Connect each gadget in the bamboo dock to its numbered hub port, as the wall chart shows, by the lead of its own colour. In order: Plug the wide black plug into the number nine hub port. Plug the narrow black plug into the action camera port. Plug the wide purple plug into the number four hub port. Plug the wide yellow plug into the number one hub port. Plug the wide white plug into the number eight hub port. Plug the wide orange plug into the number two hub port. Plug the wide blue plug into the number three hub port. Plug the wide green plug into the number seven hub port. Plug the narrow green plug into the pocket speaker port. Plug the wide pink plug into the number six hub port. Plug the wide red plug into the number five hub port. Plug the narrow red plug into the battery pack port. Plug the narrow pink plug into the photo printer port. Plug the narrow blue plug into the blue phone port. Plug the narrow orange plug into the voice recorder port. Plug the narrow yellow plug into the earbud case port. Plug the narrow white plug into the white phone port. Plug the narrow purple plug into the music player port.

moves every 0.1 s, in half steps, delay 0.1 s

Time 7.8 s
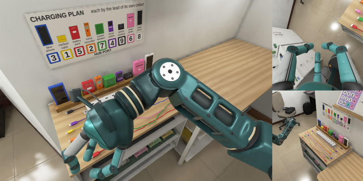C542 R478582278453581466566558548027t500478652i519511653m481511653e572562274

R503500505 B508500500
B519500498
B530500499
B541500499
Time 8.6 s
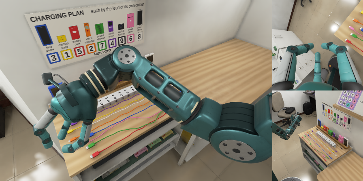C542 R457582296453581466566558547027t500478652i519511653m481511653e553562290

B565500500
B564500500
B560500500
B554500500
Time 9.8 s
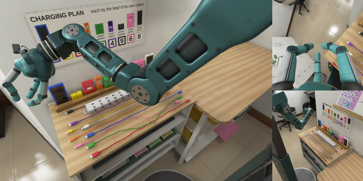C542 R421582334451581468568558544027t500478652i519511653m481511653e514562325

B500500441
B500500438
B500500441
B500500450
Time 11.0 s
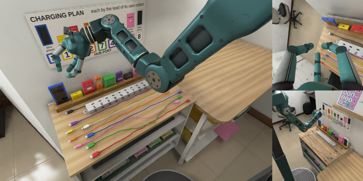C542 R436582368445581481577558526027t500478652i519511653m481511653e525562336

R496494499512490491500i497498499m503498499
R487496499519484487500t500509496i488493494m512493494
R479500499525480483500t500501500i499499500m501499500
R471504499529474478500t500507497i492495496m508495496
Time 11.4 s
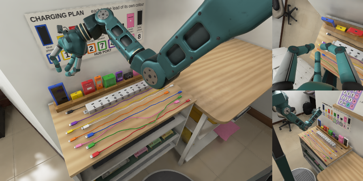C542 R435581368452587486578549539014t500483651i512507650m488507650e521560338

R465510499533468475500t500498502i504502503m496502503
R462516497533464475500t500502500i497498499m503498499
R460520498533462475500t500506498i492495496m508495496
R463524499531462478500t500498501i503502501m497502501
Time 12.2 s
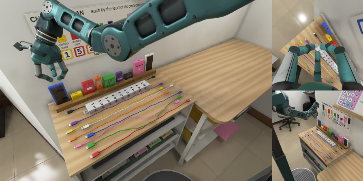C542 R421591368485598512552497585017t500482652i514508652m486508652e496539342

R496512501509486494500
R500508500505492495500
hold
R500500500500500500500
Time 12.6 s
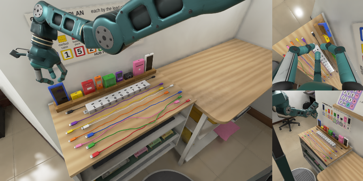C542 R420593369489598517543489589019t500482652i515509652m485509652e491534341

hold
hold
R500506500e500508500
R500518500e500518500
R500530500e500530500
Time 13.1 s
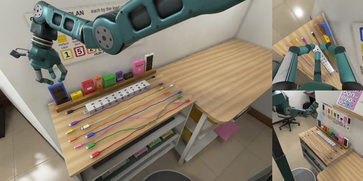C542 R420593369489598517543490589019t500482652i515509652m485509652e491535341

R500540500e500538500
R500550500e500542500
R500552500e500542500
R500544500e500542500
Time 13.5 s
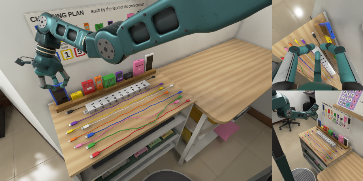C542 R420602369489598517543490589019t500482652i515509652m485509652e491542341

R500540500e500542500
R500540500e500542502
R500544500e500542502
R500544502e500542502
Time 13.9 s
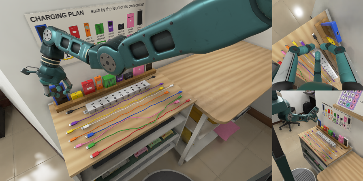C542 R420612369489598517543490589019t500482652i515509652m485509652e491552341

R500542502e500542500
R500538500e500542500
R500540500e500542500
R500542500e500544500
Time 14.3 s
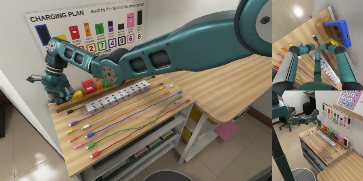C542 R420621369489598517544490589019t500482652i515509652m485509652e491561341

R500542500e500544500
R500540500e500544500
R500536500e502544500
R500526500e502540500
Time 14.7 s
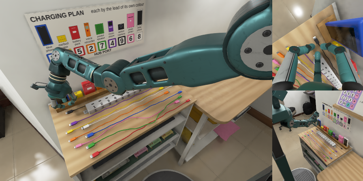C542 R420630369489598517543490589019t500482652i515509652m485509652e491570341

R500514500
hold
hold
hold
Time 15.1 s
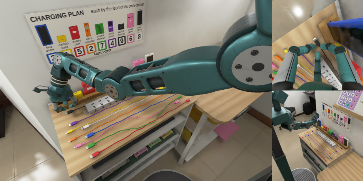C542 R420634369489598517543490589019t500482652i515509652m485509652e491575341

hold
hold
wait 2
R502514500
R502528500
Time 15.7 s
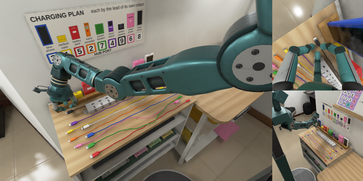C542 R420634369489598517543490589019t500482652i515509652m485509652e491575341

R502536501
R500536502
R500532500
R502524500
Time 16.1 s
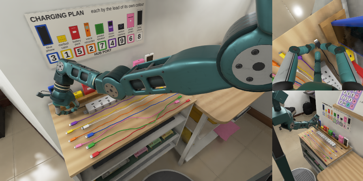C542 R421642369489598517544490589019t500482652i515509652m485509652e491575342

R500516500
R500512500
R501504498499504502500
R504504493498506500500
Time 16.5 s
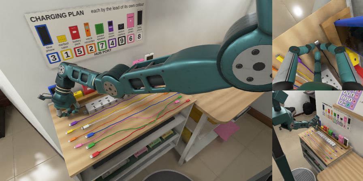C542 R421645369489598517544490589019t500482652i515509652m485509652e491574342

R506504490500510500500
R507504486500514500500
R510504481500518498500
R511504477500522498500i498499499
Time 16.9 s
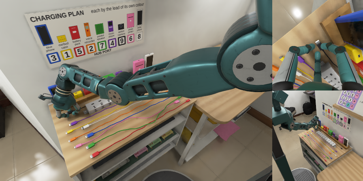C542 R422645367489598518552490585020t500482652i517510653m485509652e494579339

R512504474500524498500
R511504472498522499500i497498499
R511504472498522500500
R510504473500522500500
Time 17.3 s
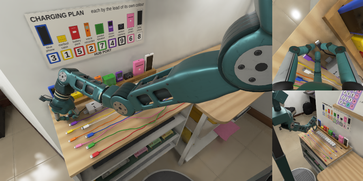C542 R424645362493598519565490575020t500482652i517510653m485509652e497586334

R508504475500520498500i497498499
R507504478500516498500
R506504482500512498500i496498499
R505502486498508500500
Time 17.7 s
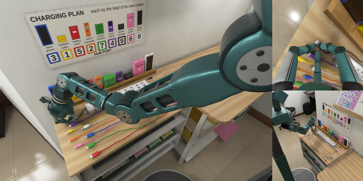C542 R425645357495598520575490566020t500482652i516509653m485509652e500591330

R504500493
R503494497
R500482500500500498500
R500474500i501500500
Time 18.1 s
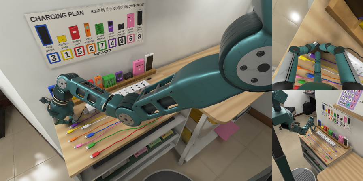C542 R426644356496598520576491564017t500482652i513508652m485509652e502593329

R500482500i502501501
R500494500
hold
hold
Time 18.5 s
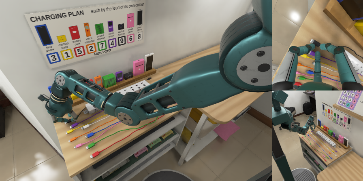C542 R426641356496598520576490564018t500482652i515508653m485509652e501592329

R502496501493500504500t500497500i503502500m498501500
R505490505484498508500t500496500i504502500m496502500
R511486512476498512500i504502500
R515482519469498516500
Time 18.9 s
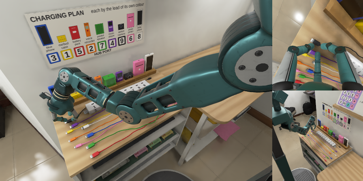C542 R426640356492599512576499565024t500479652i517510653m483510652e502592330

R523480525460500523500
R526478528456502530500
R528482528457504534500
R525486525461506535500
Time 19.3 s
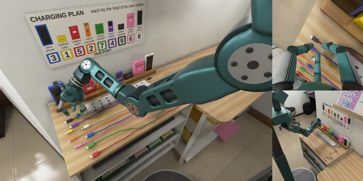C542 R431635361473595483573532560027t500478652i519511653m481511652e509593339

R519494516467506533500
R511500510476508529500
R505506505483508521500
R500508502489506513500
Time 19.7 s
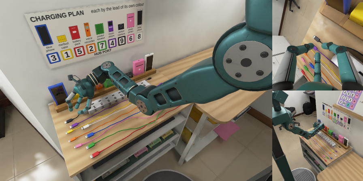C542 R434634364451580466565560547027t500478652i519511653m481511652e517596343

R498506500494502508500
hold
hold
hold
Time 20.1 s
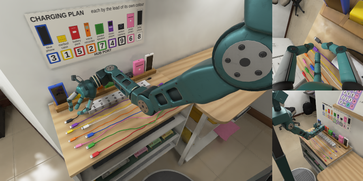C542 R433634364447576463563565543027t500478652i519511653m481511652e519597343

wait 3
R492506494
R484512487
R477518483500498500500
R475522482502496500500
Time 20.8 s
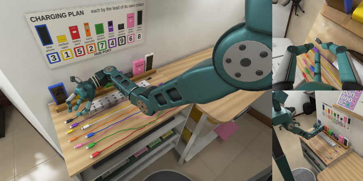C542 R432636362447576463563565543027t500478652i519511653m481511652e518597343

R475526482
R477526483500498500500
R482522486500498500500
R488518493
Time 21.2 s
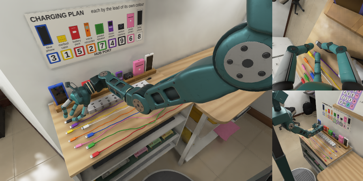C542 R426642358448577462562564545027t500478652i519511653m481511652e513593343

R493516496
R496510499
R500506498
hold
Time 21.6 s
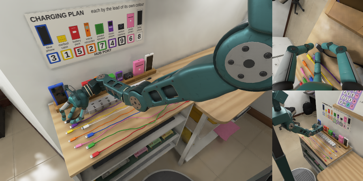C542 R424644357448577462562564545026t500478652i519511653m482510652e511592344

hold
Rm498501501
Rt500503500i497498500m501500501
R500506500t500505500i495497500m503498501
Rt500505500
R500506500t500505500i496497499m504498500
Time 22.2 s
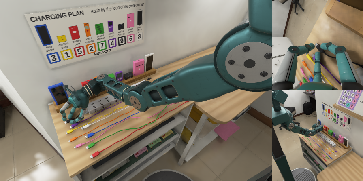C542 R424644357448577462562564545020t500482652i516509653m485509652e511592344

Rt500503499i496497498m503498499
Rt500505497i492495495m506496496
Ri491495495m507496496
hold
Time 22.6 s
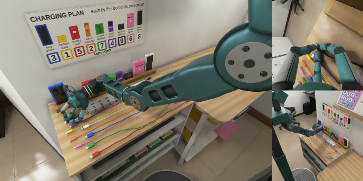C542 R424645357448577462562564545012t500487651i513508652m487507651e511592344

Rt500502499
Rt500501500
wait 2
R502510500
R502514500
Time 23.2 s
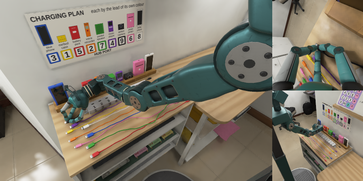C542 R424644357448576462562565545009t500489650i512507651m488507651e511592344

R502514500
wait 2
Rt500499500i495497498m505497498
R502512500t500495502i499500500m500500499
R501510498t500491502i505503501m495503501
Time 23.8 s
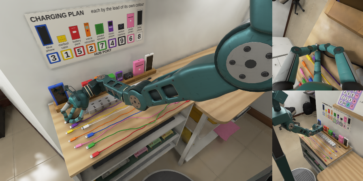C542 R424645357447576462561565545009t500489650i512507651m488507651e511591344

R501508498t500490503i507504502m493504502
R502504500t500493501i508504502m492504502
R504500501i506504502m492505503
R512494505t500499500m492505503
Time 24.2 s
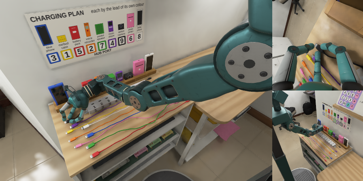C542 R424645357448577462562564545021t500479652i517510652m486508651e511592344

R519488512m494504502
R522478515i501501500m498501500
R520470515i499499499m502499499
R520470513
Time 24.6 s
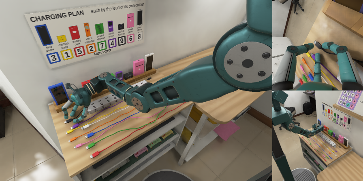C542 R427642359448577463562564545031t500478652i521512653m478513653e514594344

R518474512
R513484509
R508490506
hold
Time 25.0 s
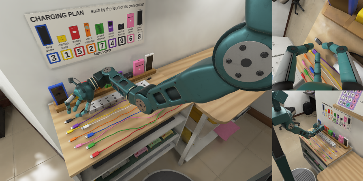C542 R431636362448577463562564545028t500478652i520511652m480511653e517595344

hold
hold
hold
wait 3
R490508494t500499500
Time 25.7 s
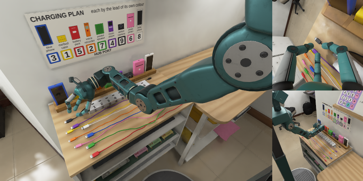C542 R432636362448577462562564545028t500478652i520511652m480511653e517595344

R480516487
R473522482
R472526480
R477528483
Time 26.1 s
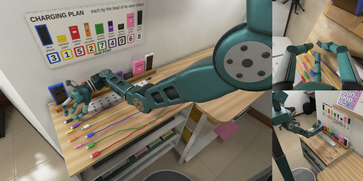C542 R426640359448577462562564545029t500477652i520511652m480511653e513594344

R485526489
R490518494
R496510499
R500506500
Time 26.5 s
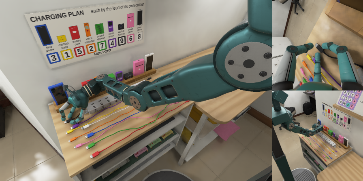C542 R424644357448577462562564545028t500477652i519511652m481511652e511592344

hold
Ri501500501m499501501
hold
Rt500503500i499499501m501499501
Rt500505500i496498500m504498500
R500506500t500505500
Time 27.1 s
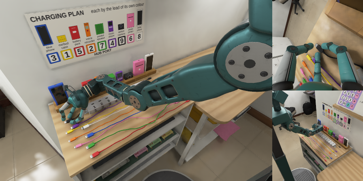C542 R424644357448576462562564545026t500479652i518511652m482510652e511592344

R500506500t500505500i496497500m504497500
Rt500501500i500500501m501500500
R502504500t500503498i496498498m504498498
Rt500504497i493496496m507496496
hold
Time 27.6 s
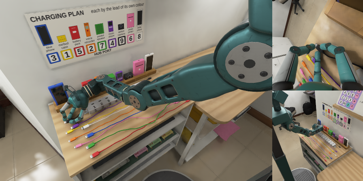C542 R424645357448577462562564545017t500483652i515508652m485508652e511591344

Rt500503499
hold
hold
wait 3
R500486500503500503500
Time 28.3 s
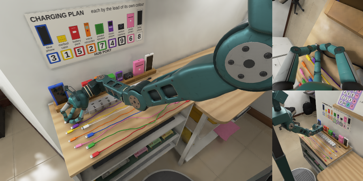C542 R424645357448577462562564545013t500488650i514508651m486508651e511592344

R499468502506500507500
R494456510515498517500
R490456517523498525500
R485460522531498531500
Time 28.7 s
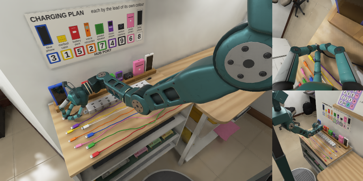C542 R423638359441575468556565551013t500488650i514508651m486508651e513594342

R482466527537496538500
R481474530537498540500
R481480530534498537500
R484488527530500529500
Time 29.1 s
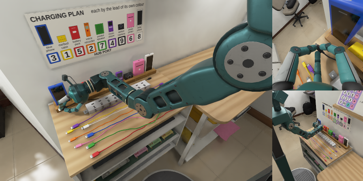C542 R419631365423562486537562569013t500488650i514508651m486508651e516597340

R487494522525500525500
R490500517517500518500
R491502513511500512500
hold
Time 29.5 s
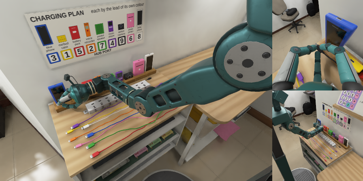C542 R415630370413549495527555579013t500488650i514508651m486508651e516596342

R499500502
hold
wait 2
R500502500
R500514500e501516498
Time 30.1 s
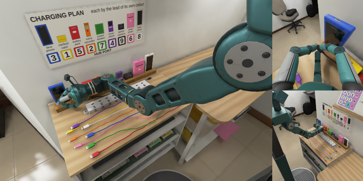C542 R415630371413549495527554580013t500488650i514508651m486508651e516596342

R500528500e501532498
R500536500e501540498
R500530500e501532498
R500518500e501518498
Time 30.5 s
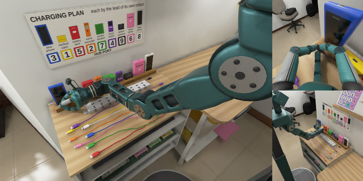C542 R415637371413549495527554580013t500488650i514508651m486508651e516603342

hold
hold
hold
hold
R500500500
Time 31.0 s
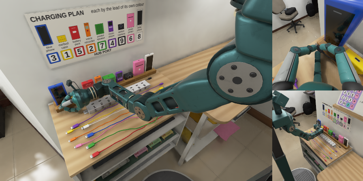C542 R415637371413549496527554580013t500488650i514508651m486508651e516603342

R498502500
R497506505500502502500
R496508507
R498508507
R497508505
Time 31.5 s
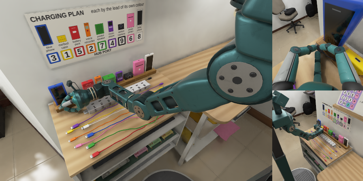C542 R415638372413548496527554580013t500488650i514508651m486508651e515602343

R495508505
R495508505
R497506505
R497506505
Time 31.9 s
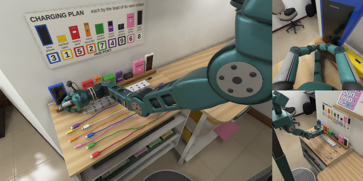C542 R414640373413548496527554580012t500488650i514508651m486508651e513600345

hold
R499504504
hold
hold
hold
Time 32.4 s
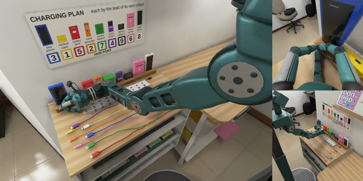C542 R414640373413548496526554580012t500488650i513508651m486508651e513600345

Rt500499500i496498498m504497498
R497506505t500498501i497498499m503498499
Rt500497501i498499499
R497506505m502499499
R497506505t500498501i499499500m502499499
hold
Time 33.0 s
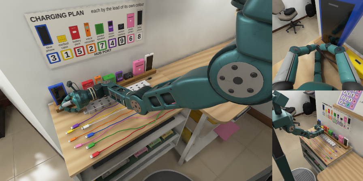C542 R413641373413548496527554580015t500486651i514508651m486508652e512599346

hold
Rt500499500i499499499m501499499
Rm501499500
hold
